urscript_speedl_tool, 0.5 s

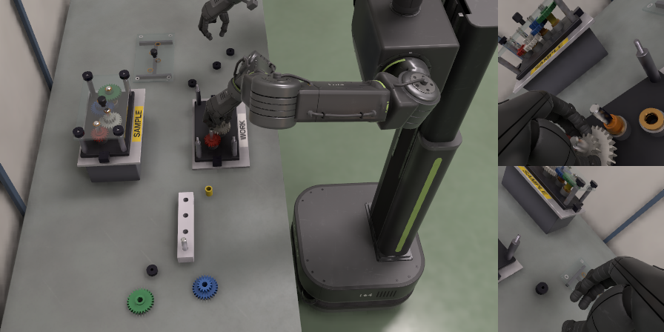R -91 1020 1220, 0 100 -1, -97 0 -23, 20, tips 13 23 105, 20 55 105, 6 56 105, -8 34 55, -18 33 50. L -75 1105 973, 0 100 -1, 97 0 22, 21, tips 13 -21 105, 20 -55 105, 5 -55 105, -8 -36 47, -18 -35 43. Base. Camera 1173, 0 80 60, 100 0 0

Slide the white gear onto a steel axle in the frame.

speedl(in_tool([0.000, 0.000, 0.000, 0.00, 0.00, 0.00]), a=5) # right
rq_move(191) # right
set_thumb([0.000, 0.000, 0.000]) # right
set_index([0.000, 0.000, 0.000]) # right
set_middle([0.000, 0.000, 0.000]) # right
set_ring([0.000, 0.000, 0.000]) # right
set_little([0.000, 0.000, 0.000]) # right
speedl(in_tool([0.000, 0.000, 0.009, 0.00, 0.00, -0.02]), a=5) # left
rq_move(235) # left
set_thumb([0.000, 0.000, 0.000]) # left
set_index([0.000, 0.000, 0.000]) # left
set_middle([0.000, 0.000, 0.000]) # left
set_ring([0.000, 0.000, 0.000]) # left
set_little([0.000, 0.000, 0.000]) # left
set_base([0.000, 0.000, 0.000])
